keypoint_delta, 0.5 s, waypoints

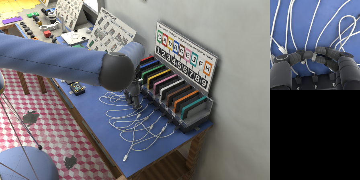R 1 997 1019, 1 100 3, -41 -3 91, 5, tips 0 -16 159, 15 10 161, -15 13 160. Base. Camera 1001, 1 66 75, 100 -1 0

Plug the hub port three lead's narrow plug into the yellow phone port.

R500501500498499504502499496t500504498i500494498m500497498 B500500500
